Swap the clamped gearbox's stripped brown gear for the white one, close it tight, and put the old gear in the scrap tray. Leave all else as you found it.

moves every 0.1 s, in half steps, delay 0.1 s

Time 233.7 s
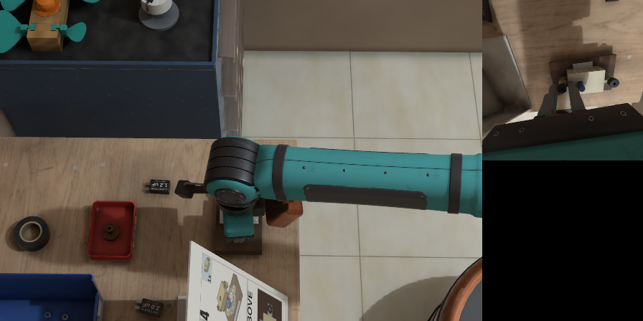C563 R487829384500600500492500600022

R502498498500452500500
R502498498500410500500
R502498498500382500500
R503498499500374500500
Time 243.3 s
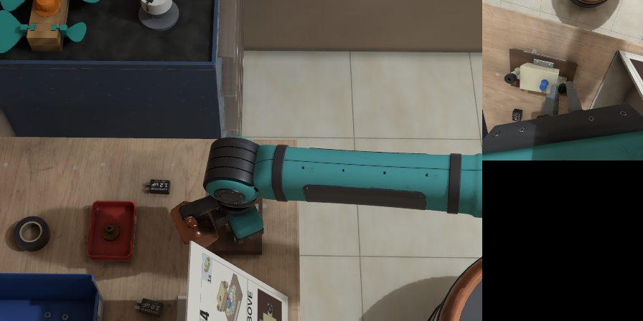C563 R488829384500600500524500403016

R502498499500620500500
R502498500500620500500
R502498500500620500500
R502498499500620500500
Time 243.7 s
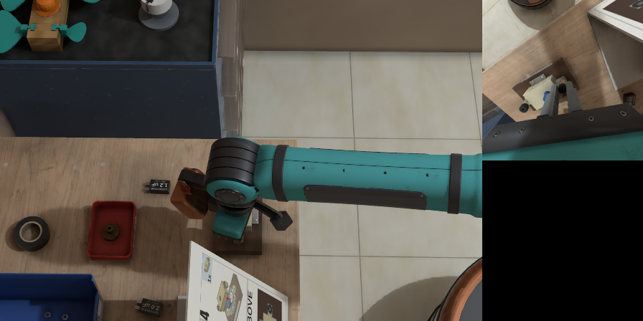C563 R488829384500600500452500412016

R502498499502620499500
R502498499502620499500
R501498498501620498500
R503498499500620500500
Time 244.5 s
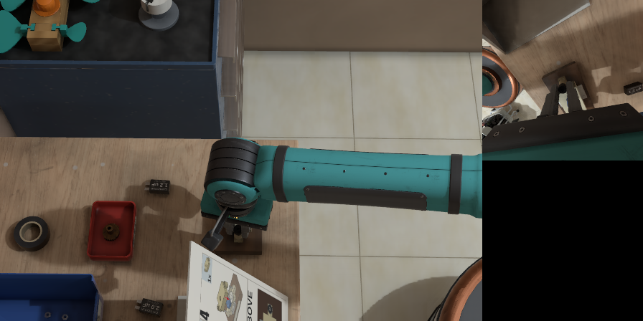C563 R487830384500600500408500540016

R502498499500564500500
R502498499500554500500
R502498499500554500500
R503498500500554500500
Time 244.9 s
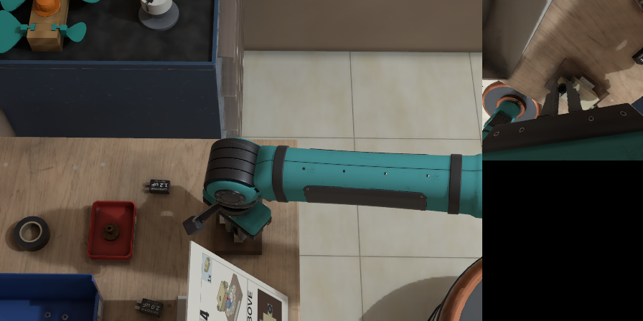C563 R487830384500600500429500571016

R503498500500554500500
R503498500500552500500
R503498500500546500500
R503498499500534500500
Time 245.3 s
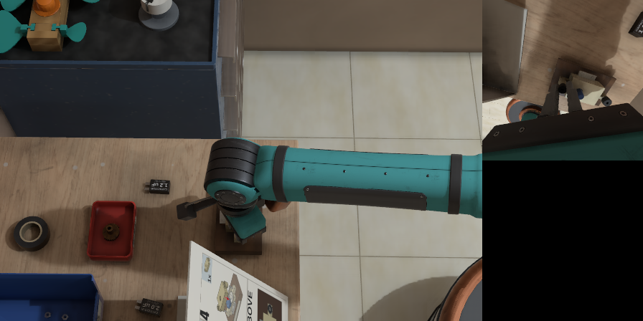C563 R487830384500600500455500589016

R503498499500524500500
R503498499500520500500
R503498499500518500500
R501498498500518500500
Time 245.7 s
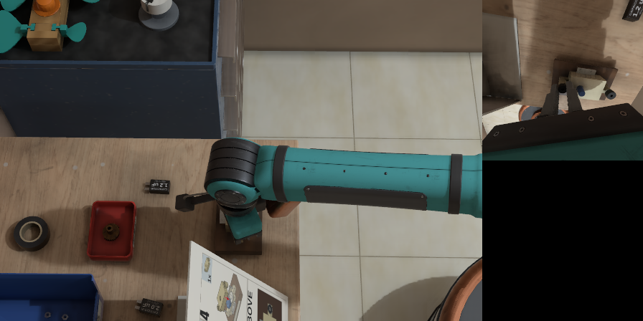C563 R488830384500600500468500595016

R501498498500518500500
R501498498500518500500
R502498499500518500500
R502498500500518500500
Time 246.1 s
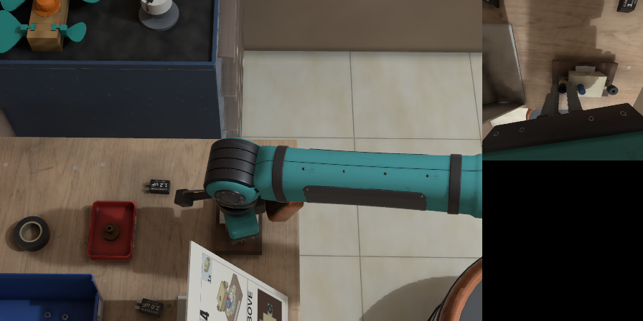C563 R487830384500600500478500598015

R502498500500520500500
R502498498500520500500
R502498498500516500500
hold
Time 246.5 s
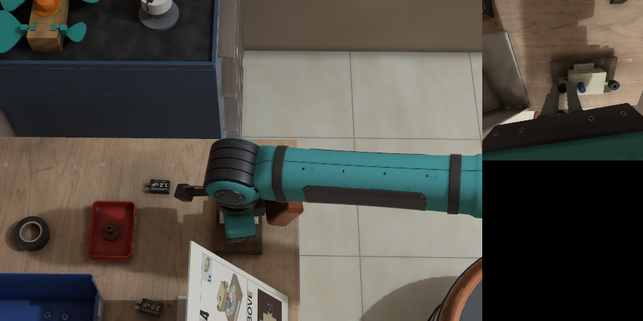C563 R488830384500600500489500599015

hold
hold
R502498500500500500510
hold
hold
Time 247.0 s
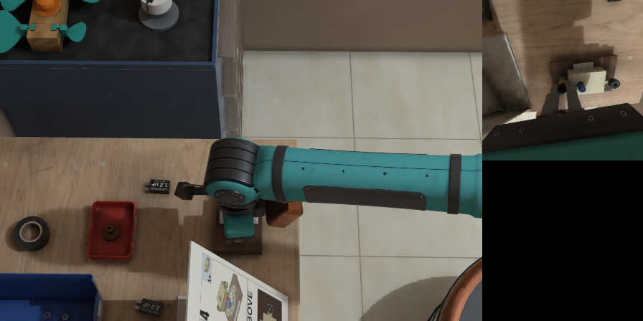C563 R488830384500600500490500599025

R502496498
R502492498
R502478498
R502458498500500502500
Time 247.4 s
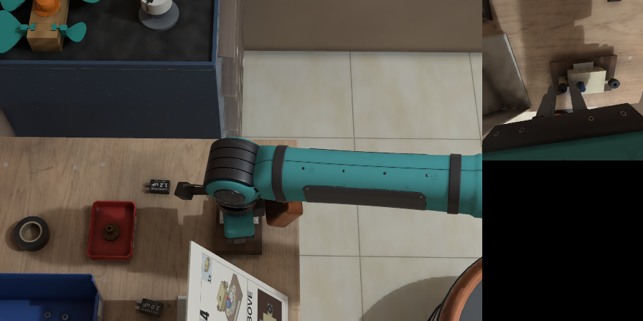C563 R488829384500600500490500599025

R508430499501500510500
R518412500502500518500
R528412499505500531500
R536424498506500539500
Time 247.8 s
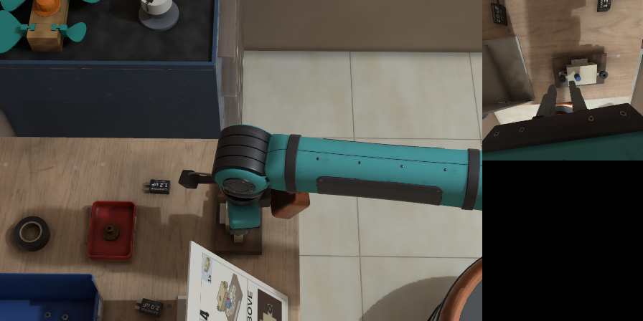C563 R490815384491600501490498599025

R538440498508500543500
R540446498508500545500
R536452499508500543500
R534456499507500539500
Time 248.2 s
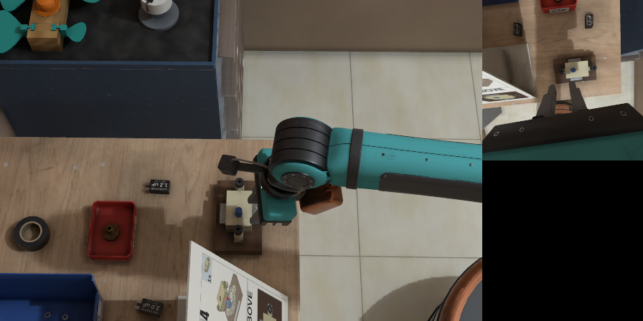C563 R497805384462592506492490599025

R528466498505500531500
R520476500504500522500
R510486499
hold
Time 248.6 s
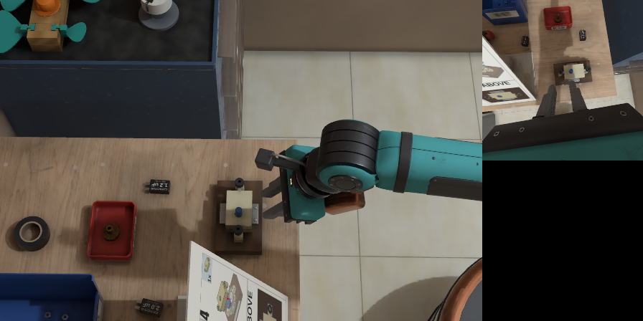C563 R500801383451587508493487599025

R502496500
hold
hold
hold
hold
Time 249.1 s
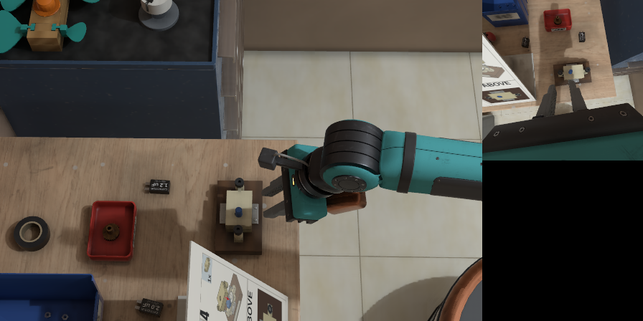C563 R500801384451587508493487599025

hold
R502500500
hold
hold
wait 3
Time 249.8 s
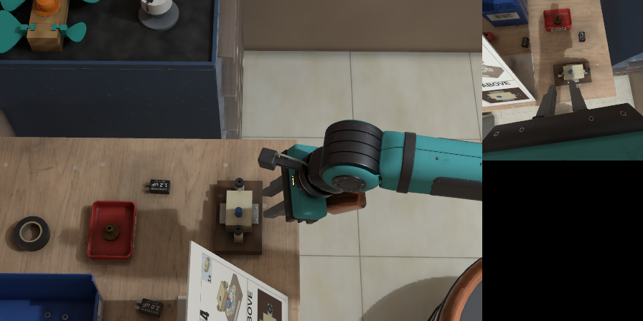C563 R500801384451587508493487599025

hold
hold
hold
hold
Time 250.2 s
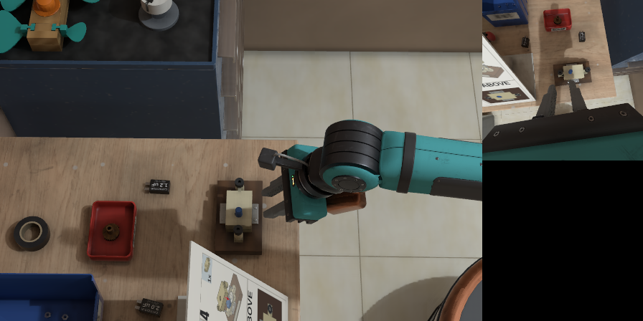C563 R500801384451587508493487599025

hold
hold
hold
hold
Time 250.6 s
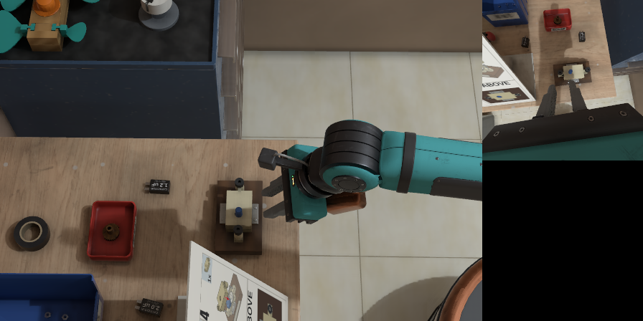C563 R500801384451587508493487599025

done
